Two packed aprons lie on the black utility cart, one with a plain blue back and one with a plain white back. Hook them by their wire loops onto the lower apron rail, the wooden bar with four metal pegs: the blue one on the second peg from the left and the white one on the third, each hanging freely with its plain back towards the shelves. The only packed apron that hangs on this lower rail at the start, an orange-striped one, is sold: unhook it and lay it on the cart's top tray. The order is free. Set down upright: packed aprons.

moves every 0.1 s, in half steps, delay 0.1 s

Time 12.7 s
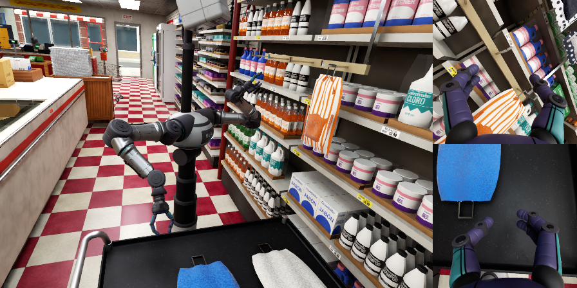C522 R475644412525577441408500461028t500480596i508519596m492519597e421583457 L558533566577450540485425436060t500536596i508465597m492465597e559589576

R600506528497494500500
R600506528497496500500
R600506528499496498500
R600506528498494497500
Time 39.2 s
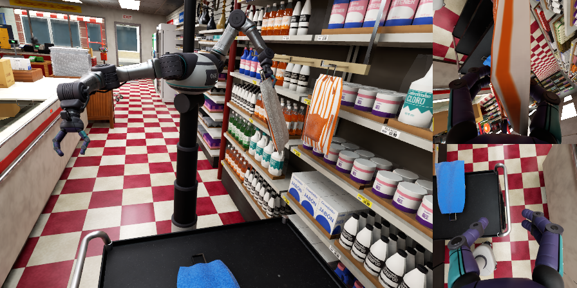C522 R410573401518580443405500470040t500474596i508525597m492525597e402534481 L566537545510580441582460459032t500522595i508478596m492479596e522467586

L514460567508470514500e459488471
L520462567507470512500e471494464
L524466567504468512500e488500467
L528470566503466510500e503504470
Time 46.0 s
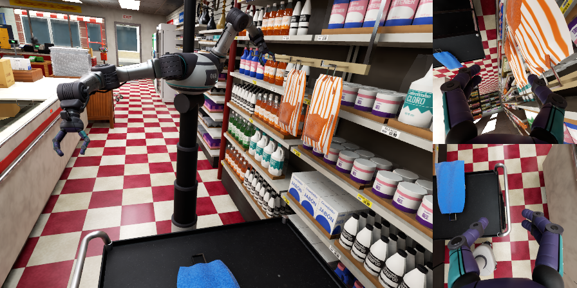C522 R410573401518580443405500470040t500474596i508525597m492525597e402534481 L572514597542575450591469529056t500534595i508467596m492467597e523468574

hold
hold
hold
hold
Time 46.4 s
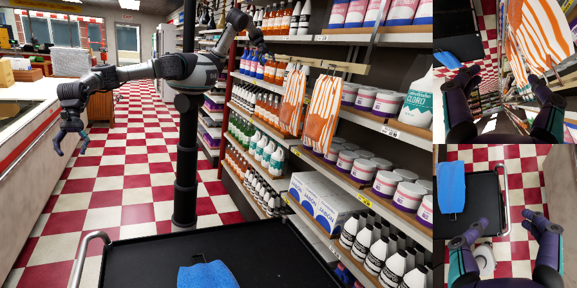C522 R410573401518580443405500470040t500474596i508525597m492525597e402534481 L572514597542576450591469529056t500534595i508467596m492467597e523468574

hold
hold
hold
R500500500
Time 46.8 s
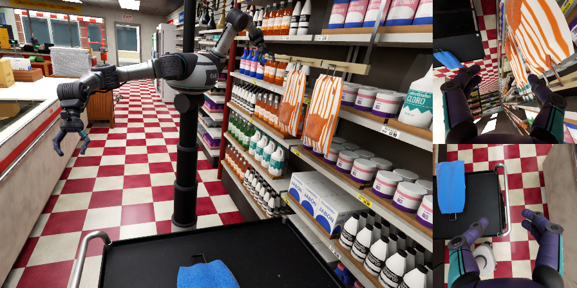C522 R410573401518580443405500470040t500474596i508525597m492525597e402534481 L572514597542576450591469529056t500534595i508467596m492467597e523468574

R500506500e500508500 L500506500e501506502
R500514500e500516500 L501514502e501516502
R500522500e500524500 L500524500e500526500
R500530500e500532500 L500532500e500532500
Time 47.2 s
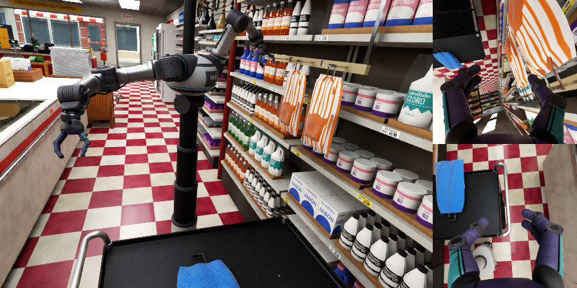C522 R410576401518580443405500470040t500474596i508525597m492525597e402537481 L572517597542576450591469529056t500534595i508467596m492467597e523472574

R500538500e500538500 L500538500e500538500
R500546500e500544500 L500544500e503542500
R500552500e502546499 L500552500e504542502
R500548500e500542500 L500548500e501540502
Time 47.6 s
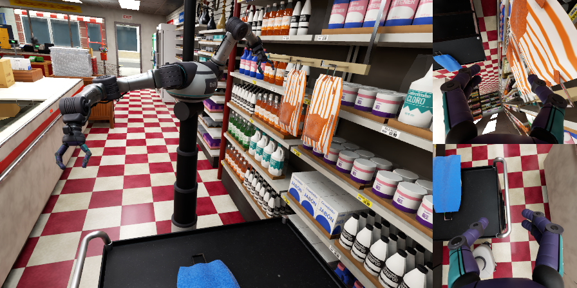C522 R409586401518580443405500470040t500474596i508525597m492525597e403546481 L572527597542576450591469529056t500534595i508467596m492467597e524480574

R500540500e500540500 L500540500e500540500
R500538500e500540500 L500538500e500540500
R500540500e500540500 L500540500e500540500
R500538500e500540500 L500538500e500540500
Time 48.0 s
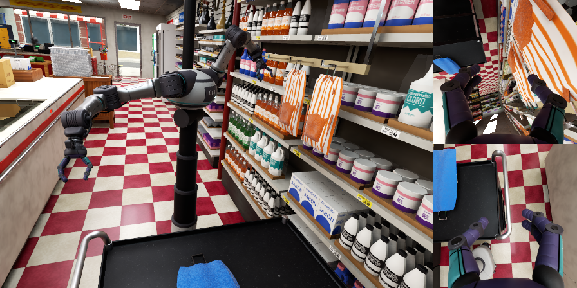C522 R410596401518580443405500470040t500474596i508525597m492525597e403555481 L572536597542576450591469529056t500534595i508467596m492467597e524489574

R500538500e500540500 L500540500e500540500
R500538500e500540500 L500540500e500540500
R500538500e498540501 L500538500e500540500
R500540500e500540500 L500540500e500540500
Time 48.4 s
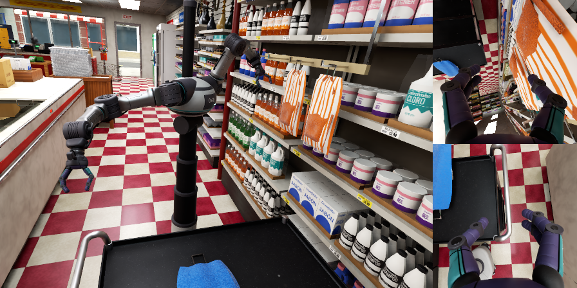C522 R410605401518580443405500470040t500474596i508525597m492525597e403564481 L572546597542576450591469529056t500534595i508467596m492467597e524498574

R500540500e500540500 L500540500e500540500
R500538500e498540501 L500538500e500540500
R500540500e500540500 L498540501e500542500
R500540500e498540501 L498540501e500542500
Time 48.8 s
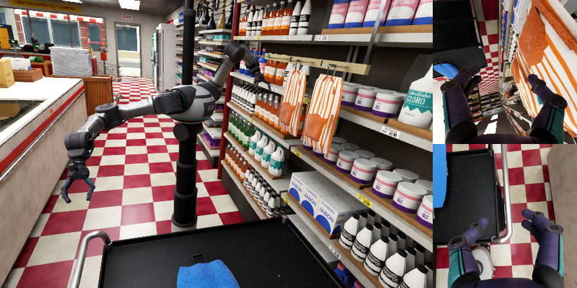C522 R409613401518580443405500470040t500474596i508525597m492525597e403573481 L572554597542576450591469529056t500534595i508467596m492467597e523507574

R500540500e500542500 L500540500e500542500
R501542502e500542500 L500542500e501542502
R498542501e500542500 L500542500e501542502
R498542501e500542500 L500542500e501542502
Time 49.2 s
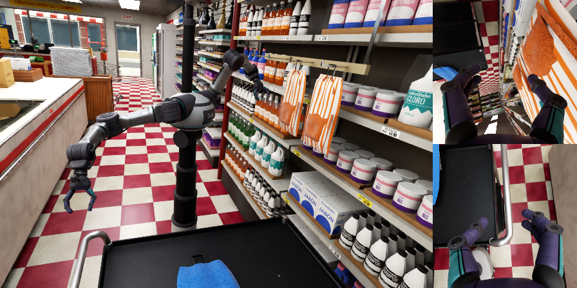C522 R409623401518580443405500470040t500474596i508525597m492525597e403582481 L572564597542576450591469529056t500534595i508467596m492467597e524516574

R500540500e500542500 L500540500e500542500
R500540500e500542500 L500540500e500542500
R500540500e500542500 L501540502e500542500
R500542500e500542500 L501542502e501542502
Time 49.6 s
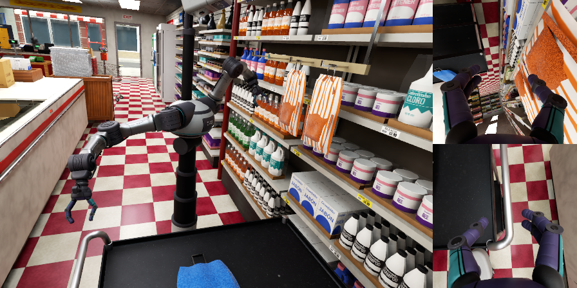C522 R409631401518580443405500470040t500474596i508525597m492525597e403591481 L572572597542576450591469529056t500534595i508467596m492467597e524525574

R500540500e500540500 L500540500e500542500
R500540500e500540500 L500540500e500542500
R500538500e500540500 L500538500e500542500
R501530502e498538501 L500532500e497540500
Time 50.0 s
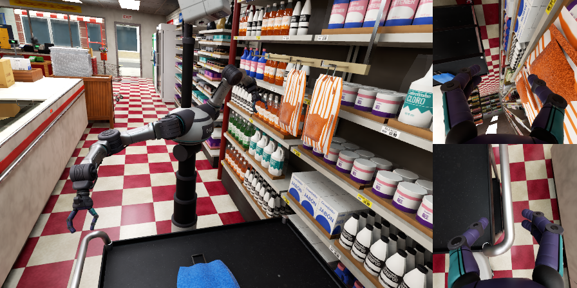C522 R409640401518580443405500470040t500474596i508525597m492525597e402600481 L572581597542576450591469529056t500534595i508467596m492467597e524534574

R501522502e498528501 L500522500e497532500
R500514500e500516500 L500512500e497518500
hold
hold
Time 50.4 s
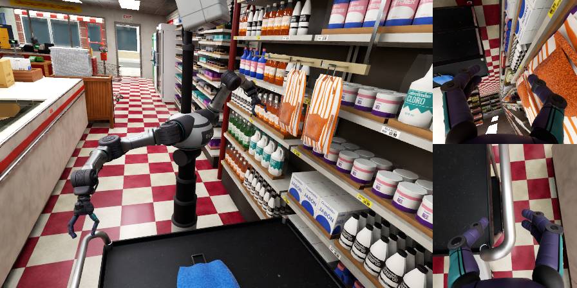C522 R409643401518580443405500470040t500474596i508525597m492525597e402604481 L572584597542576450591469528056t500534595i508467596m492467597e523539574

hold
L500504500500502500500
L502508499503506500500
L505518496507510502500
L507530492510518503500
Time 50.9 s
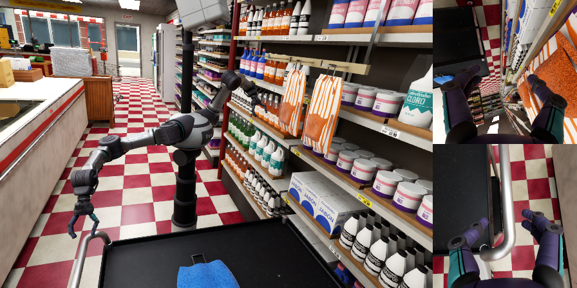C522 R409643401518580443405500470040t500474596i508525597m492525597e402604481 L573585596540576450592469525056t500534595i508467596m492467597e524539574

L506542488512528503500
L508554484514536502500
L507566480517544503500e527514510
L505574476517552503500e531516512
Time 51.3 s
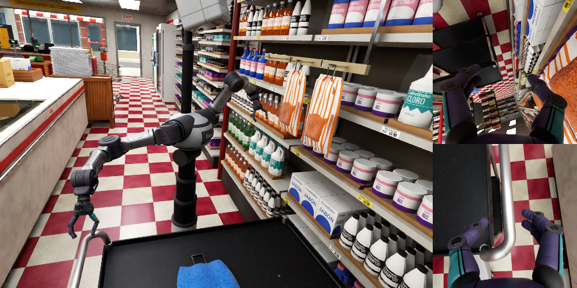C522 R409643401518580443405500470040t500474596i508525597m492525597e402604481 L574595593527582450595469501056t500534595i508467596m492467597e529542575

L500582473514562499500e537522510
L495590469512572499500e541526509
L491594464509578496500e543530511
L485598459502586493500e542534514
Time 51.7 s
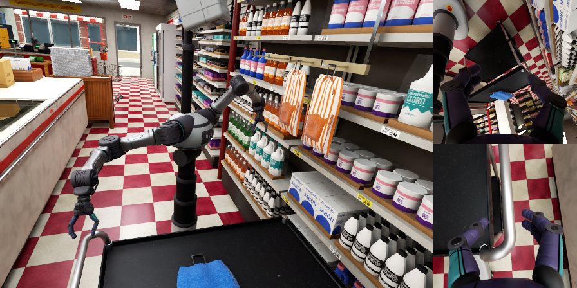C522 R410643401518580443405500470040t500474596i508525597m492525597e402604481 L573617586499588452579471446056t500534595i508467596m492467597e538547578

L477600452495594489500e543540515
L472596448487598485500e543544515
L469592444479602478500e540546518
L466588436470604472500e539550519
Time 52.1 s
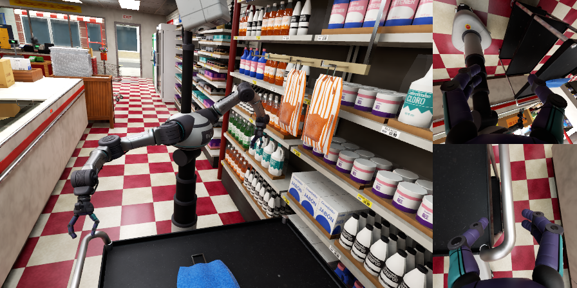C522 R410643401518580443405500470040t500474596i508525597m492525597e402604481 L568636576476586455529462412056t500534595i508467596m492467597e548557581

L465580429458604466500e535554521
L466568423450602459500e533556525
L469558421445600451500e527556527
L476550423443596443500e524558529
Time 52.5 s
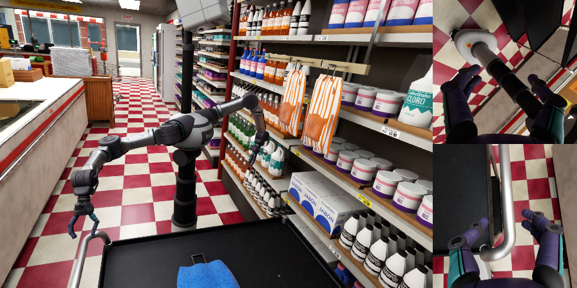C522 R410643401518580443405500470040t500474596i508525597m492525597e402604481 L560652560462579453451439438056t500534595i508467596m492467597e555569586

L487544425442592431500e519558533
L500532426442586421500e515556534
L516518427445578411500
L532502429446568403500
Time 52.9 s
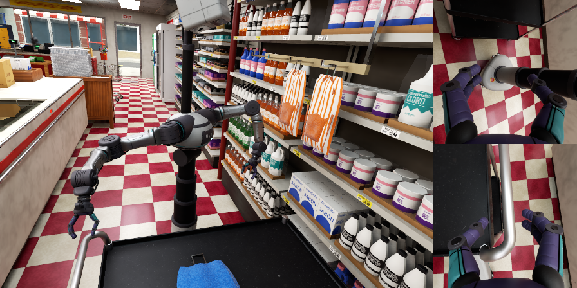C522 R410643401518580443405500470040t500474596i508525597m492525597e402604481 L558661544469576443405471512056t500534595i508467596m492467597e558581593

L548488437452558397500
L548492457474542403500
L527508480499524417500
L509512489510512429500
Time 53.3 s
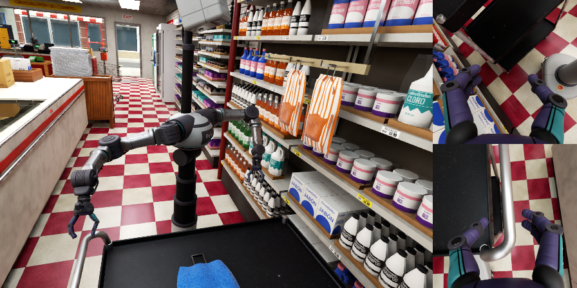C522 R410643401518580443405500470040t500474596i508525597m492525597e402604481 L568660532499572431423544546056t500534595i508467596m492467597e558589599

L504506492510506436500
L509500499506496444500e503506483
L514494505499490451500e503502483
L512484506495488456500e502502486
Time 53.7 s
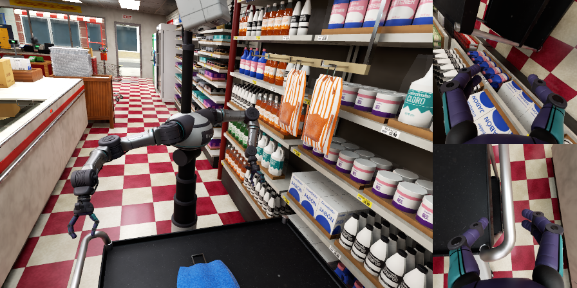C522 R410643401518580443405500470040t500474596i508525597m492525597e402605481 L571661531535567435454573550056t500534595i508467596m492467597e559590595

L505478504490488460500e502504493
L502474503487490465500e502504489
L500470503485490469500e502502489
L498468501484492472500e501504492
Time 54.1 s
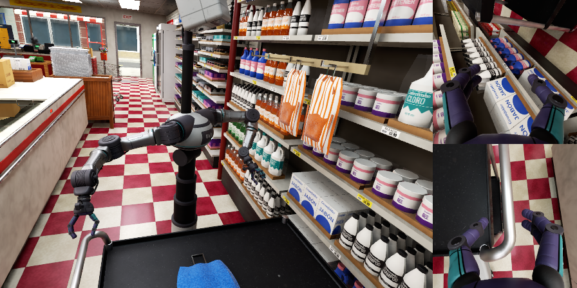C522 R410643401518580443405500470040t500474596i508525597m492525597e402604481 L572655532556549433472587540056t500534595i508467596m492467597e559591593

L500474507485490479500e501504494
L512482516482484486500e500508497
L518488521481480491500e500512503
L517492523482482493500e501508504
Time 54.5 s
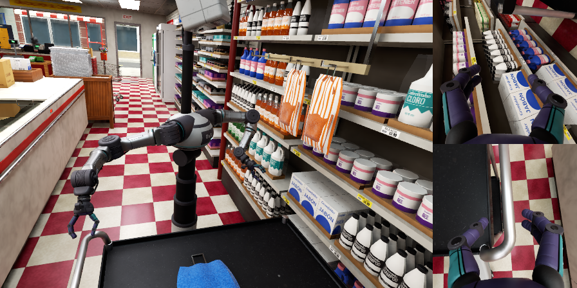C522 R410643401518580443405500470040t500474596i508525597m492525597e402604481 L573650534567534434480594528056t500534595i508467596m492467597e559592593

L511494519486488495500e500506503
L508494511490492497500e500502503
L505496506
hold
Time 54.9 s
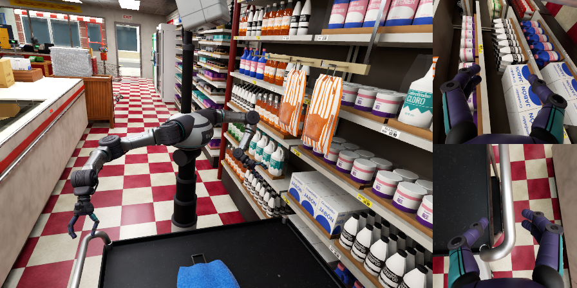C522 R410643401518580443405500470040t500474596i508525597m492525597e402604481 L576649538573526437480597517056t500534595i508467596m492467597e559593594

hold
R502514489t500501500i500499500m500499500
R503528478t500504500i500496500m500496500
R506534471t500511498i500492499m500492499
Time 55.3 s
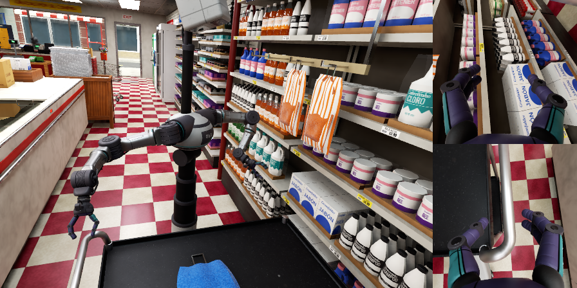C522 R410646399518580443405500470038t500475596i508524597m492524597e404606479 L576649538573526437480597517056t500534595i508467596m492467597e559593594

R506536471t500501500i500499500m500499500
R506538474t500501500i500499500m500499500
R506536474
R505530476
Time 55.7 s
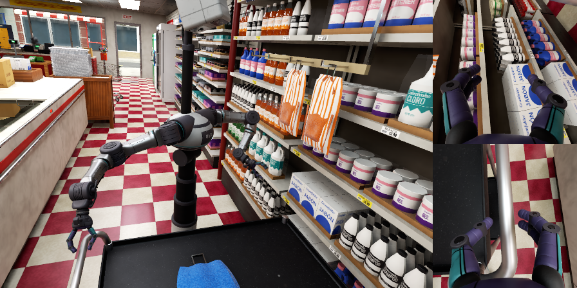C522 R411655393518580443405500470031t500479596i508521596m492521596e409610472 L576649538573526437480597517056t500534595i508467596m492467597e559593594

R503522480
R502512489
hold
hold
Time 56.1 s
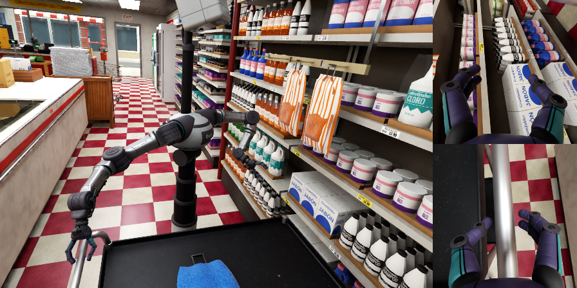C522 R412658390518580443405500470031t500479596i508521596m492521596e412611468 L576649538573526437480597517056t500534595i508467596m492467597e559593594

Rt500501500i500499500m500499500
hold
Rt500511497i500492498m500492498
Rt500501500i500499500m500499500
Rt500503500i500498500m500498500
Rt500497501i500501501m500501501
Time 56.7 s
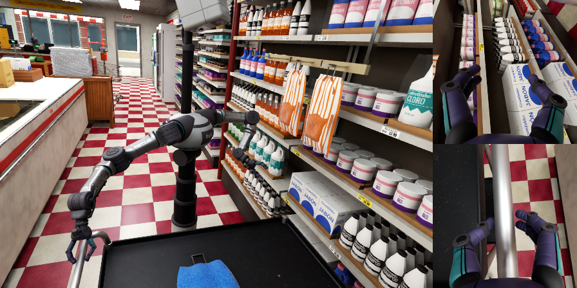C522 R412658390518580443405500470022t500484595i508517596m492517596e412611468 L576649538573526437480597517056t500534595i508467596m492467597e559593594

R501500502
R516500505
R534500512
R549500516
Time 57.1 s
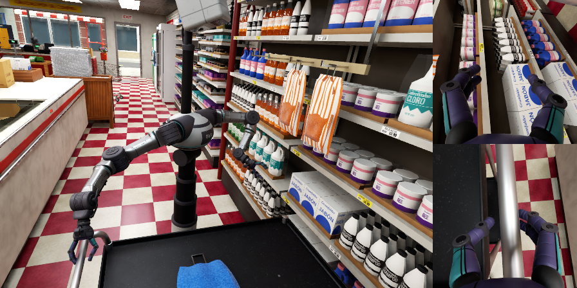C522 R416658392518580443404500470031t500482596i508526598m492521597e410611470 L576649538573526437481597517056t500534595i508467596m492467597e559593594

R563500518i500492499m500498500
R571498522i500488499m500495500
R577498523i500485498m500494499
R577498523i500485498m500494499 L500500500
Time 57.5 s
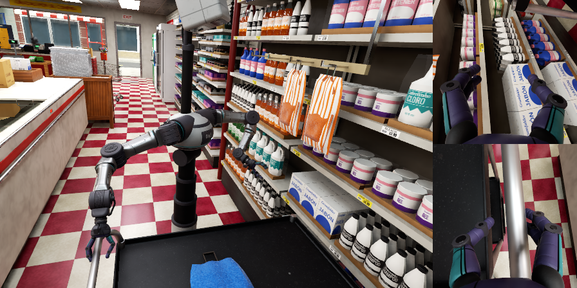C522 R431658396518580443405500470027t500481596i508522597m492518597e408608472 L576649538573526437480597517056t500534595i508467596m492467597e559593594

R575498524i500487497
R574498523i500489498m500499500
R571500522i500493498m500501500
R568500522i500496499m500502500
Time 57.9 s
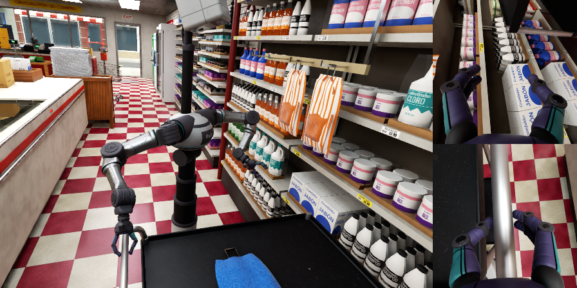C522 R445658401518580442405500470021t500481596i508512596m492516596e409608471 L576649538573526437480597517056t500534595i508467596m492467597e559593594

R563500521i500503500
R553498518i500506501
R542498514t500502500i500507501e513512491
R533500511i500505501
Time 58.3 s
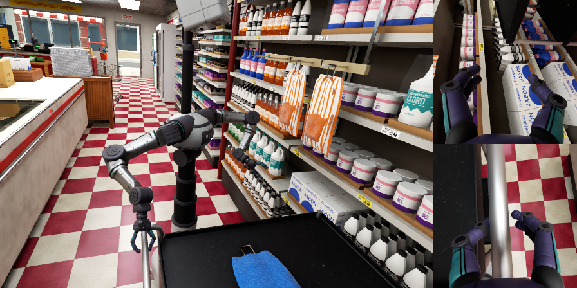C522 R457658404518580442405500470025t500480596i508515596m492518596e412610468 L576649538573526437480597517056t500534595i508467596m492467597e559593593

R523500508t500503500
hold
Rt500501500i500503500m500503500
Rt500498499i500505500m500505500
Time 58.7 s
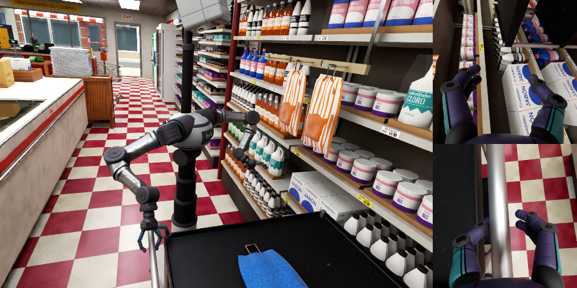C522 R460658405518580443405500470027t500480596i508519596m492519597e413611467 L576649538573526437480597517056t500534595i508467596m492467597e559593593

R500500500
Rt500497499
Rt500498500m500501500
hold
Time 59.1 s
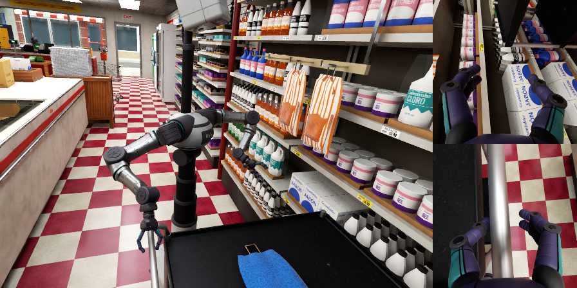C522 R460658405518580443405500470033t500477596i508522596m492522596e413611467 L576649538573526437480597517056t500534595i508467596m492467597e559593593

hold
R496476508
R496454518t500501500i500499500m500499500
R498442524t500503500i500498500m500498500
R509440526500498500500t500516496i500488498m500488498
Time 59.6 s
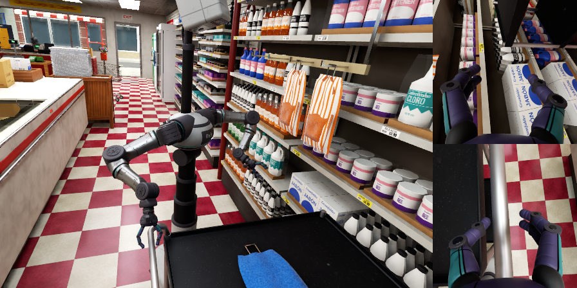C522 R459651408518580442405500470033t500477596i508522596m492522596e410609470 L576649538573526437480597517056t500534595i508467596m492467597e559593593

R541456525497496500500t500502500i500498500m500498500
R575476524496494498500t500510498i500492499m500492499
R595492522496494498500t500494502i500503501m500503501
R604500520496492498500m500503501
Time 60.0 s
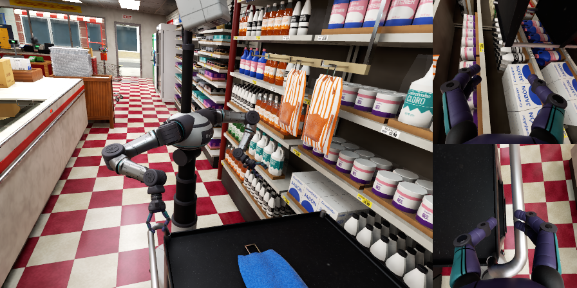C522 R473643414521578441406500467017t500486595i508515596m492515596e415607463 L576649538573526437480597517056t500534595i508467596m492467597e559593593

R606504519496490498500i500504501
R604508520496490498500
R604510523496490498500
R603514526495490496500
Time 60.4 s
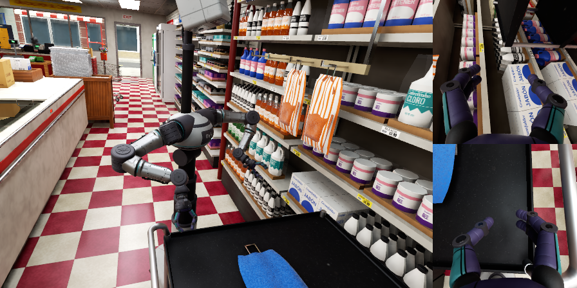C522 R497645418526576440409500460027t500480596i508519597m492519597e432596449 L576649538573526437480597517056t500534595i508467596m492467597e559593593

R600520528495490496500
R598524532495488496500
R596532536496490498500
R591540540497494500500
